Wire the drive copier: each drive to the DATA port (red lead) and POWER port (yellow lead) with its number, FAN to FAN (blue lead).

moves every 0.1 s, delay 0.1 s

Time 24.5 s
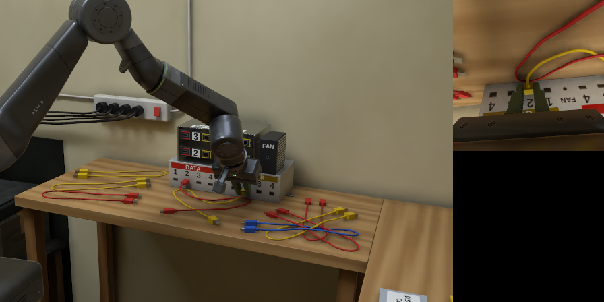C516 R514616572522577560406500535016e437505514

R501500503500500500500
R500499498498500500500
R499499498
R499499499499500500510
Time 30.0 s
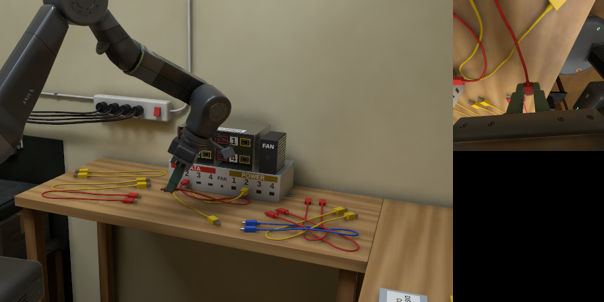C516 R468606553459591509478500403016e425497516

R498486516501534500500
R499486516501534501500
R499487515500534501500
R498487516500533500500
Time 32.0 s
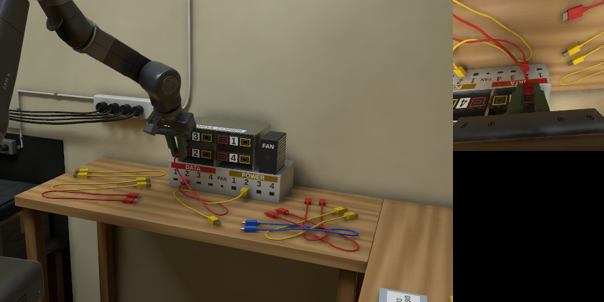C516 R471595584516590542407500536016e403485514

R501499505501500499500
R501499506
R501499505
R501500505
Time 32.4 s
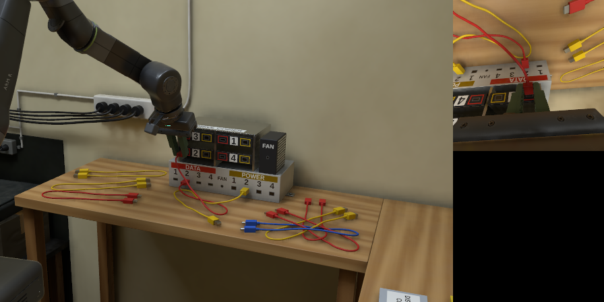C516 R472595587517589542407500536016e404486515

R501500505
R501500505501500500500
R501500505
hold
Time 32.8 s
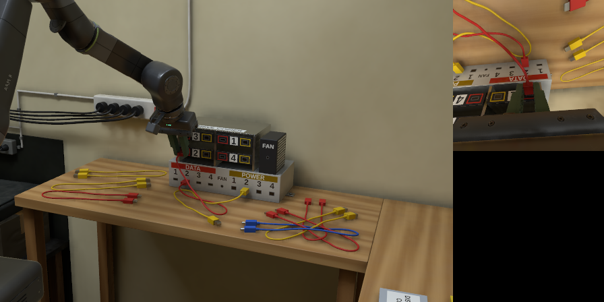C516 R472595587516589542407500536016e404487516

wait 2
R501501506502500499500
R502501509503500499500
R503501511503500499500
R503502512503500498500
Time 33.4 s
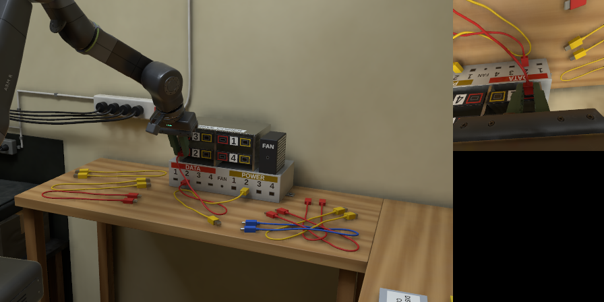C516 R472595587516589543407500536016e405487516

hold
hold
R500500503500500500500
R499499498498500501500
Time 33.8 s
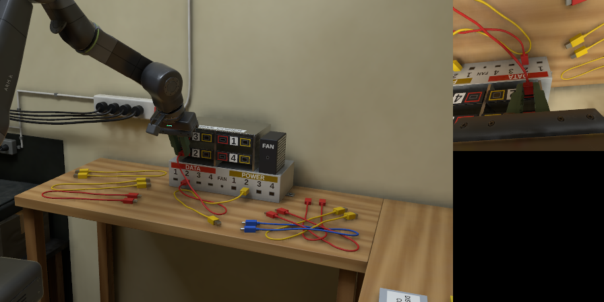C516 R472595588517588544407500536016e405487517

R499499497
R498499498500500500510
R498499498500500500500
hold
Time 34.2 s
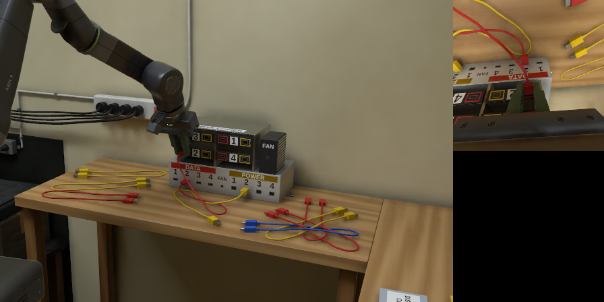C516 R472595588517589543407500536016e404487516

hold
hold
hold
hold
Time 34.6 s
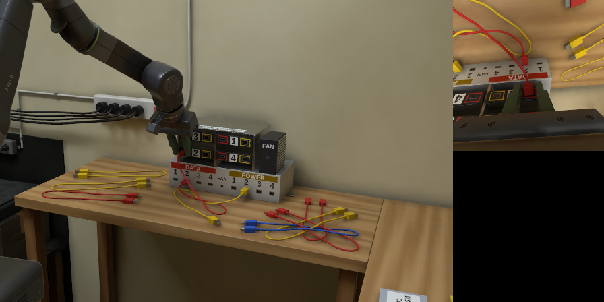C516 R472595588517589543407500536026e404487516

hold
R499489491500498500500
R500480480500494500496
R507480468500484500500
R516489462500475500500
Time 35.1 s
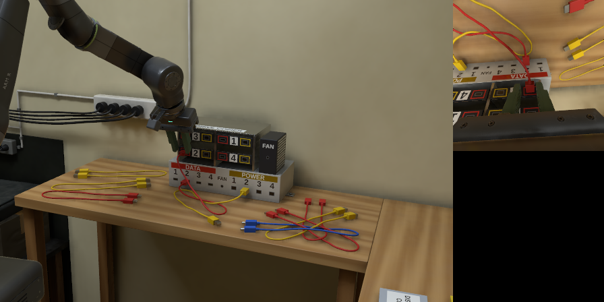C516 R472590582514589544405500530026e403484510

R524498462501470500500
R526505464501468500500
R527510467501467500500
R527511468500467500500
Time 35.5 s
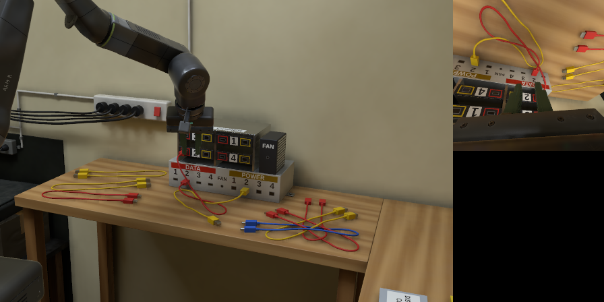C516 R480589568496589546400500492022e412486506

R527512468500467500500
R526512468501467500500
R526512468501467500500
R527511468500467500500
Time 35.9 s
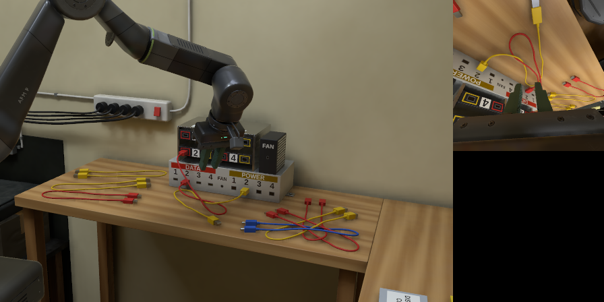C516 R492594554475588540416500446022e429495506

R527511468500468500500
R526512469500468500500
R526512468500468500500
R526512469500468501500
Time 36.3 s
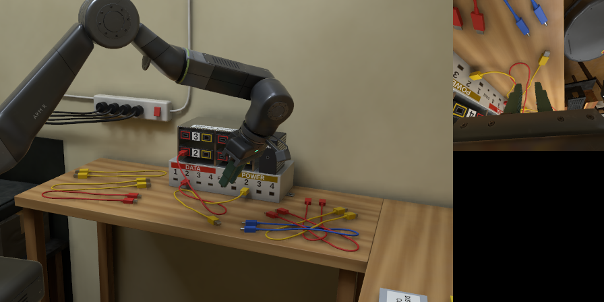C516 R504600538457588521455500411022e448512507

R525514470501470502500
R522517473501472503500
R516520480500479504500
R509521488500487505500
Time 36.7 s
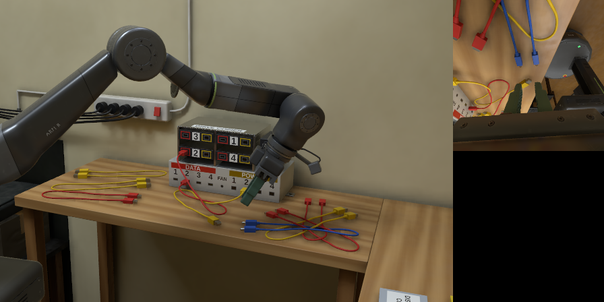C516 R514607526449586502497501400022e459527508

R503514494
R500504497500499501500
R499499499
hold
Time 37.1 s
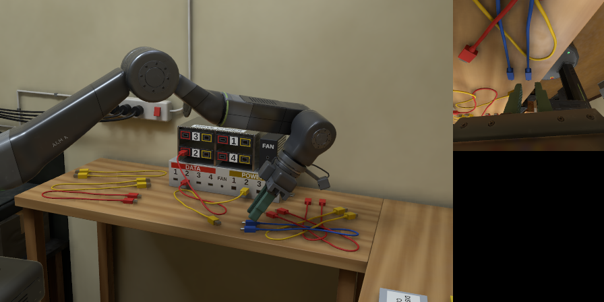C516 R516612523445584498504501400022e461531509

R499501500
R499507500500502498500
R499515500499503496500
R500518499500503496500
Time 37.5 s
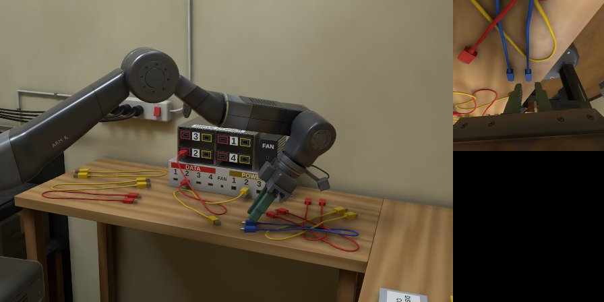C516 R516613524446584499503500400022e461532509

R500516500
R499509499
hold
hold
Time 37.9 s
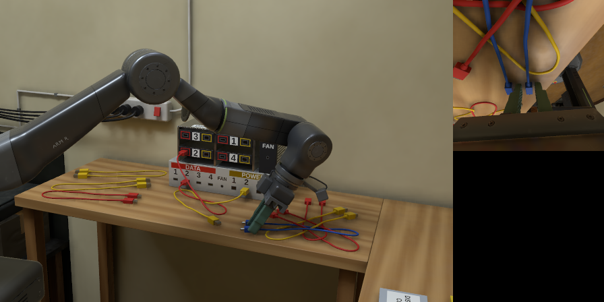C516 R516620524449586500500500400022e462532509

R499499500500500500478
hold
hold
hold
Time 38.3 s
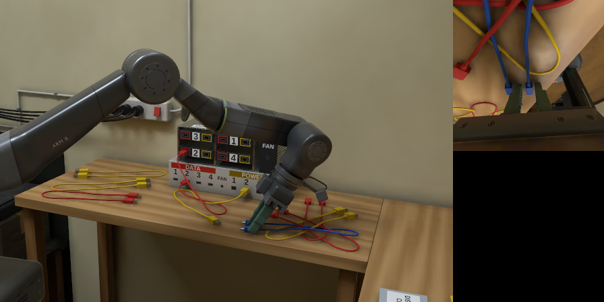C516 R516620524449586500500500400022e462532509

hold
hold
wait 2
R498485501500503500500
R496471504500507500500
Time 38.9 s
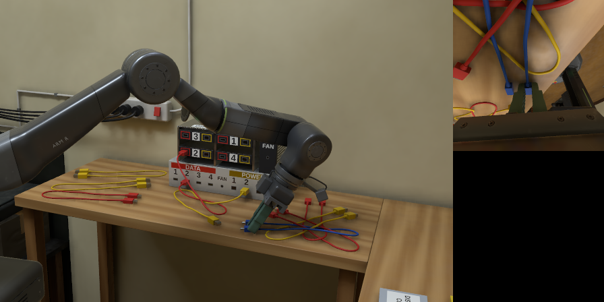C516 R516618524449586501499500400011e461531509

R492462512500517500500
R487463519500527500500
R485469523500532500500
R484476524500533500500
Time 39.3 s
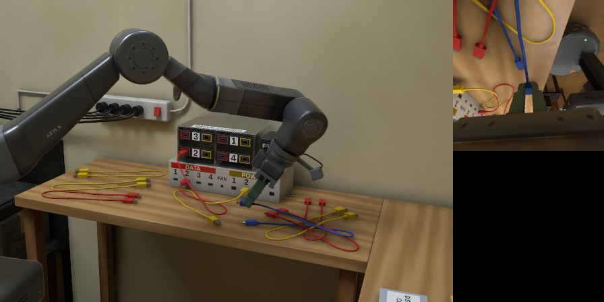C516 R512603531452586518465500406011e454519506

R484482525501533501500
R484486525501533500500
R485491524500533500500
R484495524500534500500
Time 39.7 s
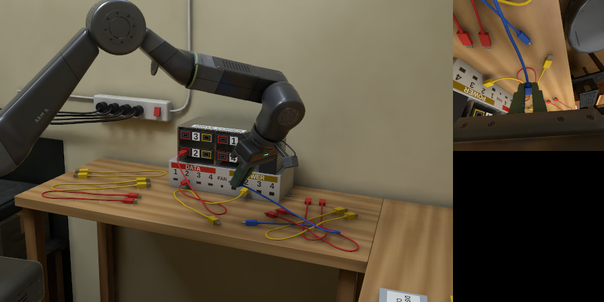C516 R507598541464586537429500429011e446509504

R485500524501534500500
R484504525501533500500
R485510525500533500500
R485514524500533500500
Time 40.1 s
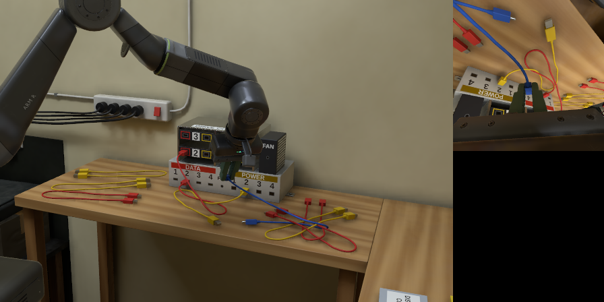C516 R501599552485585550404500472011e435498503

R486516525500532500500
R487518526500530499500
R490521527500527499500
R493522527501522499500
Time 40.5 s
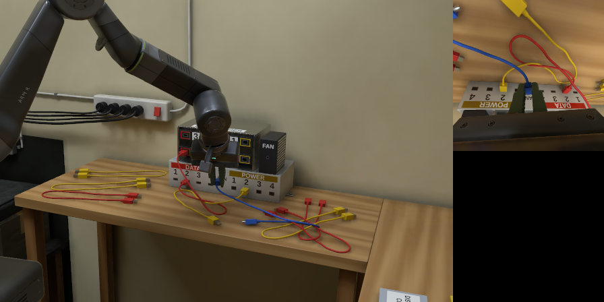C516 R496607564509585551402500517011e426494508

R498521525501515500500
R501517520500508500500
R501509511
R500502503
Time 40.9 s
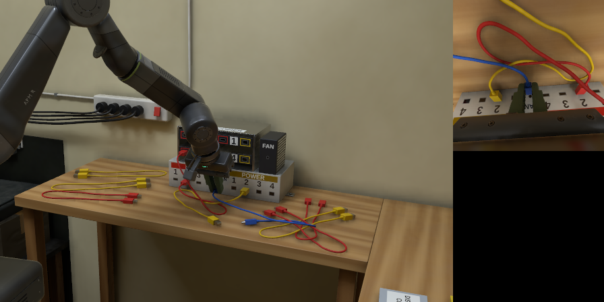C516 R496615574519585549407500536011e426497516

R499499499
hold
hold
R500499501
R500498504
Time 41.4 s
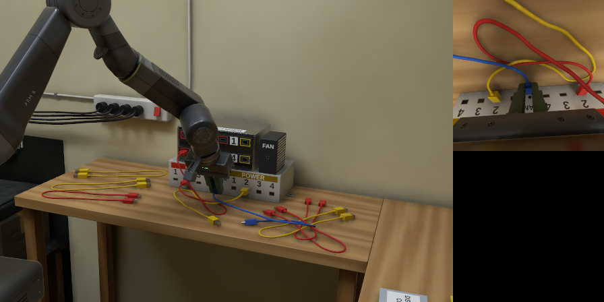C516 R496616574519585549407500536011e426498517

R501498506
R501499506
R501499505
R501499505
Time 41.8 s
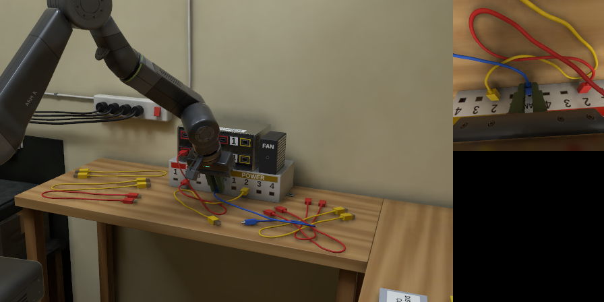C516 R497616576519585549407500536011e426499518

R501499505
R501499505501500499500
hold
R501500504
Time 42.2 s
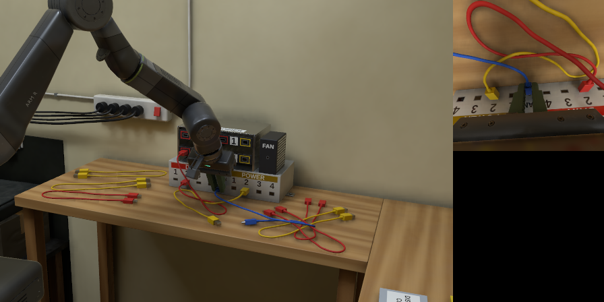C516 R497615577519585549407500536011e427499519

hold
hold
R502501507502500499500
R503501510503500499500
R503502511503500499500
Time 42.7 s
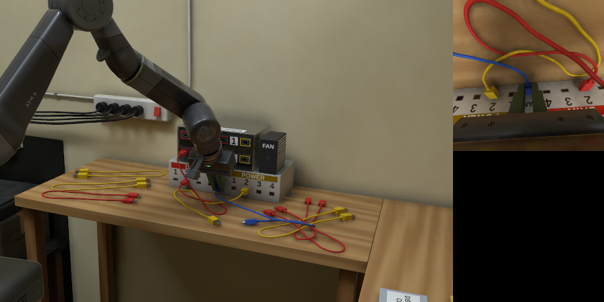C516 R498615578519585550406500535011e427500519

R503502511503501499500
R502502509
hold
hold
R501501503500500499500
